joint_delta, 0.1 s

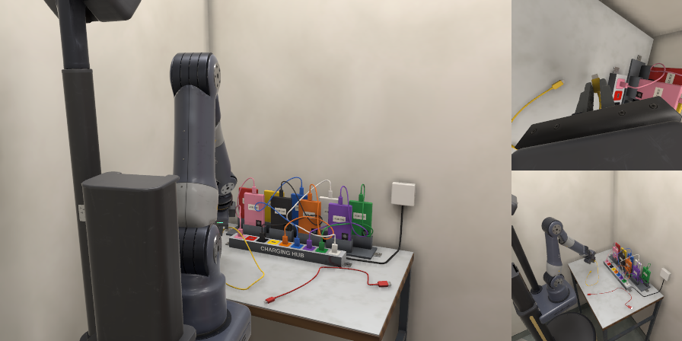R joints -6 18 121 51 13 28, 451 84 104, 50 23 -83, 78 29 55, 15. Torso joints 494. Base. Camera -804 -391 590, 94 27 -22, 27 -96 -1

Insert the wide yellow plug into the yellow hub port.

R518488516442446416486 B500500500
